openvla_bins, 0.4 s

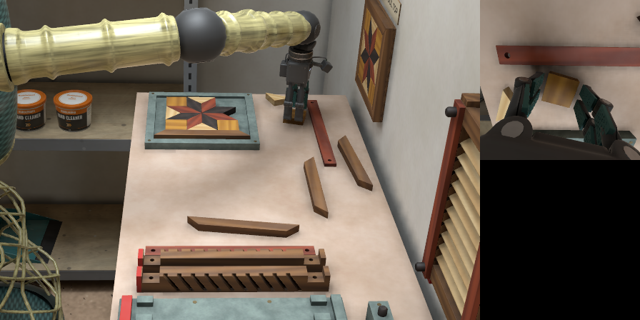R 149 -138 2150, -5 86 51, -22 49 -85, 66. Base. Camera 1005, 4 -86 -51

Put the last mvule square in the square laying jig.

128 131 130 128 128 128 149 128 128 128
